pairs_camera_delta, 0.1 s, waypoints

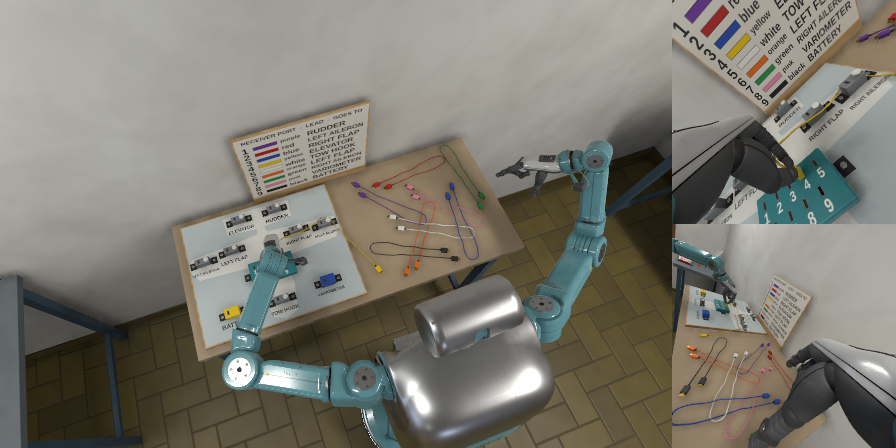R 541 -120 1271, -26 53 81, -85 -52 7, 72, tips 15 -12 123, 16 105 124, 6 44 74. L -190 100 1377, 2 43 90, 33 85 -41, 0, tips 15 -37 123, 17 -53 124, 7 -44 73. Base. Camera 1356, -2 -43 -90

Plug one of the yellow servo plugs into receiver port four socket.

R: position x=+1 y=+0 z=+0 rotation rx=-0.3 ry=+0.0 rz=+0.3 thumb thumb_x=+0 thumb_y=+0 thumb_z=+0 index index_x=+0 index_y=+0 index_z=+0 middle middle_x=+0 middle_y=+0 middle_z=+0 | L: position x=+0 y=+1 z=+2 rotation rx=+0.1 ry=-0.4 rz=+0.2 thumb thumb_x=+1 thumb_y=-4 thumb_z=-1 index index_x=+0 index_y=+0 index_z=-1 middle middle_x=+0 middle_y=+1 middle_z=+0 | base forward=+0 left=+0 turn_left=+0.0
